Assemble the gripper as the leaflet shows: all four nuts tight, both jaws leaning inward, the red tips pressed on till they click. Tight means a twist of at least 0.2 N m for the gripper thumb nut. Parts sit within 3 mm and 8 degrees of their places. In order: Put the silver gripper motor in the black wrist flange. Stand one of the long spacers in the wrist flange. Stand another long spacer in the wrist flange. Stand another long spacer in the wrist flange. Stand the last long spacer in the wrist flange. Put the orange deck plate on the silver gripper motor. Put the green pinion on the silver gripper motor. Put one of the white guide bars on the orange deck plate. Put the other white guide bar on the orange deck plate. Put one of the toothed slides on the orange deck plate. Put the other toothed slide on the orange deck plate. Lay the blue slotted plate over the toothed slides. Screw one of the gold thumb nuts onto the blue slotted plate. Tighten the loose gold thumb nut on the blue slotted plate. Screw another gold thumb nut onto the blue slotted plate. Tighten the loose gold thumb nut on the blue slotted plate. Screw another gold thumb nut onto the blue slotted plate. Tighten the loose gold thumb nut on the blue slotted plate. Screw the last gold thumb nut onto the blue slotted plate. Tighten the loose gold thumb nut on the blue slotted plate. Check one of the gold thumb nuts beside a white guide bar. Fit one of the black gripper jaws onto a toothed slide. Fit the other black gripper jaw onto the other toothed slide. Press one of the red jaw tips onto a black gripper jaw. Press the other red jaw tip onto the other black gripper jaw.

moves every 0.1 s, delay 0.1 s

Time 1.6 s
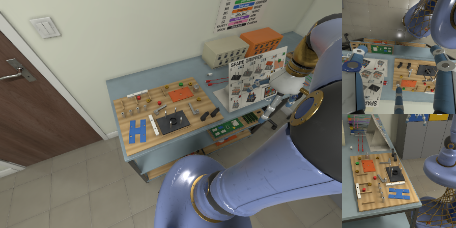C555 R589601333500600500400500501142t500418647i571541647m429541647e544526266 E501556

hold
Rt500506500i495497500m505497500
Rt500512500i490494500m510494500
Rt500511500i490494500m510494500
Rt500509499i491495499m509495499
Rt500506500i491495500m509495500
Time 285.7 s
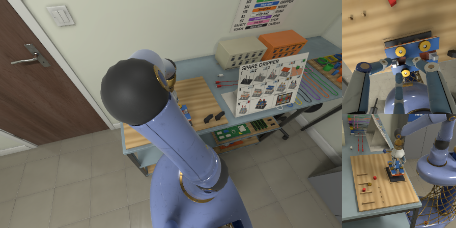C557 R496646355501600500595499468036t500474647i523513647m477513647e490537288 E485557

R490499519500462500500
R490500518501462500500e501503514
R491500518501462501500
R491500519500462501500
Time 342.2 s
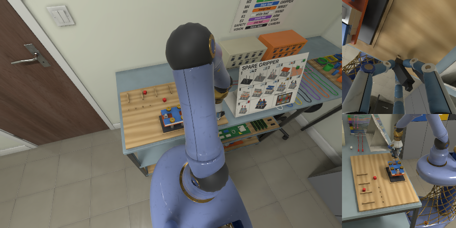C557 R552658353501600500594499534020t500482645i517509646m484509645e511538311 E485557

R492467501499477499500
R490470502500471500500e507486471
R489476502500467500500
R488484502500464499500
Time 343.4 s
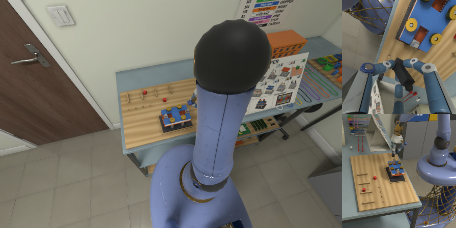C557 R537643355500600503467497594020t500482645i516510646m484509645e522528292 E485557

R487500501501463501500
R487500502500463501500
R488500502500463501500m519493491
R488500502501463501500
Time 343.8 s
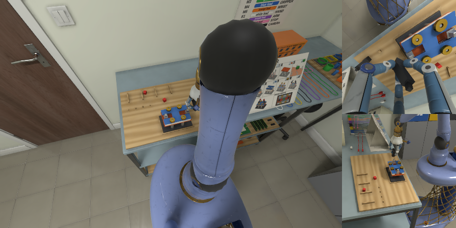C557 R531643356497600502421496561020t500482645i516510646m484509646e523528292 E485557

R488499502501463501500
R488499502500463501500
R488500502500464501500
R490500502500469501500
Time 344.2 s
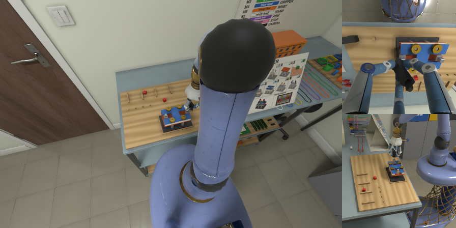C557 R525643357495600500401495510020t500483645i516510646m484509646e522529293 E485557

R492500501500474501500
R494500501500481500500
R496501501500489500500
R498501500500494500500
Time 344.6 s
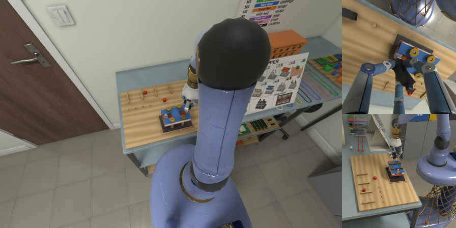C557 R523643357494600498402494480020t500483645i516510646m484509646e522529295 E485557

Rt500511495i480492490m520492489
R500500500
hold
R500500500500499500500
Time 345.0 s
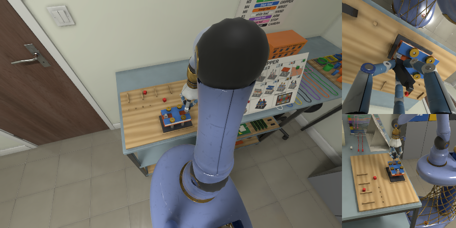C557 R523643357494600498403494478020t500483645i516510646m484509646e522529295 E485557

hold
hold
R500502500501500500500
R501505500501499499500
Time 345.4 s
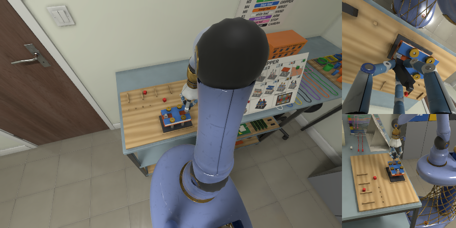C557 R523644357495600499403494477020t500483645i516510646m484509646e522529295 E485557

R501506500501499499500e494501502
R500507500
R500507500
R500507500500500499500
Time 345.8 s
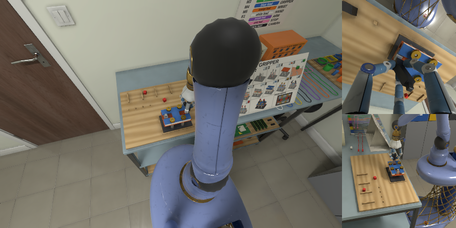C557 R523647357495600500403495476020t500483645i516510646m484509646e520530297 E485557

R500507499
R500508499
R500507500
R500505500t500510496i479492489m521493489
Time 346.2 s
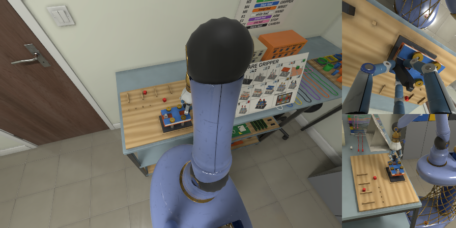C557 R523650357496600499403496476020t500483645i516510646m484509646e518531299 E485557

hold
hold
R500500500
hold
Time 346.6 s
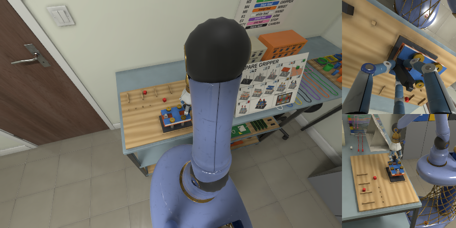C557 R523651357496600500403496476020t500483645i516510646m484510646e518531299 E485557

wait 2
R499500500
R497500500
R496499500
R496499500
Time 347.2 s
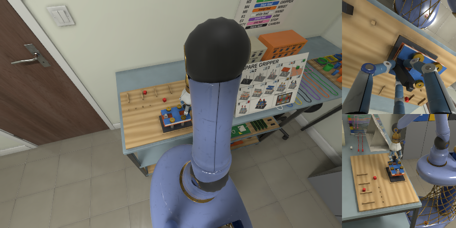C557 R522651357496600500403496476020t500483645i516510646m484510646e518531299 E485557

R497500499
R497500499
hold
hold
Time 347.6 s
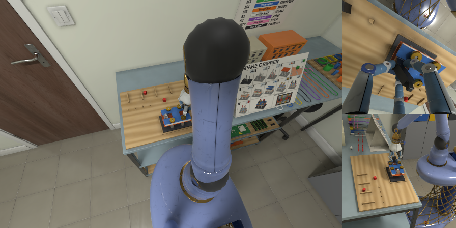C557 R521651357496600500403496476020t500483645i516510646m484510646e518531299 E485557

hold
Rt500505498i489496495m511496495
Rt500499500i499500500m501500500
Ri501500500m499500500
Rt500499500i501500500m499501500
Rt500498500i501501500m499501500
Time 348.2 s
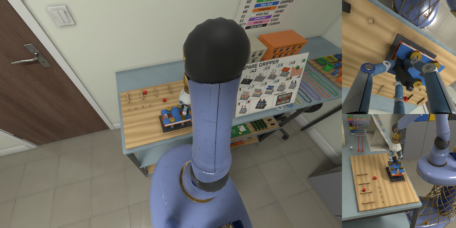C557 R521651357496600500403496476026t500481646i519512647m482511647e518531299 E485557

hold
Ri501501499m499501499
hold
R500498500
R500494500t500498500m499500500
R500487500i500500501m499500501
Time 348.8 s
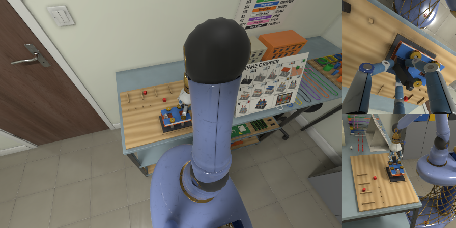C557 R521650357496600500403496476028t500479646i520512646m481512646e518530298 E485557

R500480500t500498501i501500501m499500501
R500474500
R500470500m499500500
R501473500500502500500t500499500
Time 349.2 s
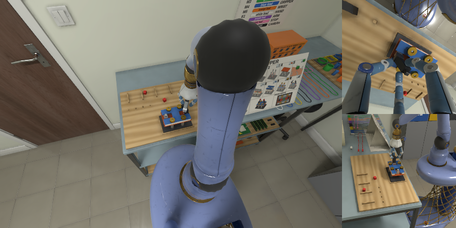C557 R521639357496600500403496476031t500477647i520512647m480512647e523528291 E485557

R503481500500505500500
R506488500500510500500
R509495500499517500500
R514499500499525500500
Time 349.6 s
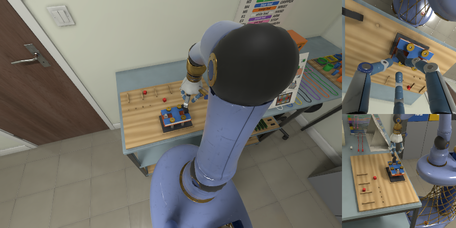C557 R523633357496600501400496491032t500476647i520512647m479512647e526527287 E485557

R518500500500532500500
R520500500500536499500
R520500500499538499500
R520500501499538500500
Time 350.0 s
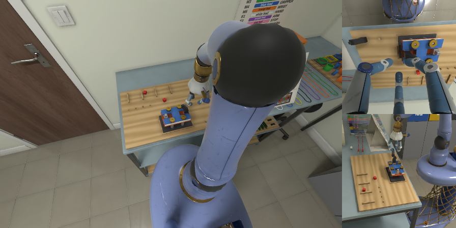C557 R531633357497600502410497543032t500476647i520512647m479512647e527527287 E485557

R521500500500538500500
R521500500500539499500
R521500500499539499500
R521500500499539500500
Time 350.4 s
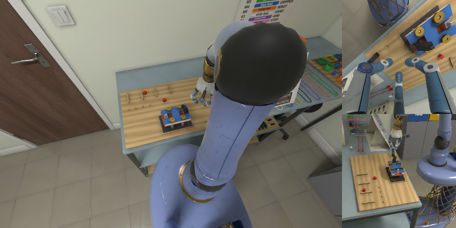C557 R541633357499600502449498586032t500476647i521512647m479512647e527527288 E485557

R521499500500539500500
R521499501500539500500e495502507
R521500501499538500500
R520502501499538500500
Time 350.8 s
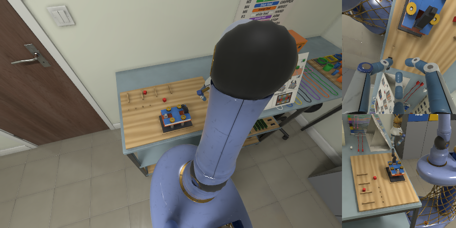C557 R550633357500600502506498600032t500476647i521512647m479512647e526528291 E485557

R521504500499539500500
R521509500499539500500
R521515500500538500500
R521521500500538500500
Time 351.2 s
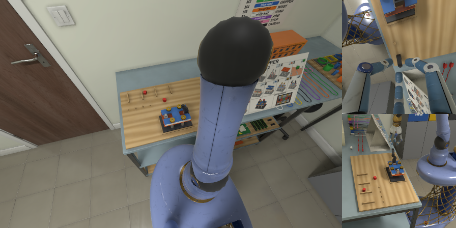C557 R559637357500600500561500579032t500476647i521512647m479512647e523530299 E485557

R520525500500537500500
R519524501500534500500
R516520500500528500500
R512514500500520499500
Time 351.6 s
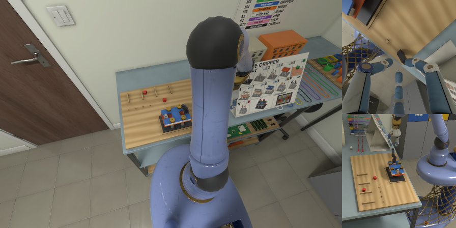C557 R567647357500600500592501539032t500476647i521512647m479512647e520536312 E485557

R507507499500512499500
R503502499500507500500
R501501500
Re497501502
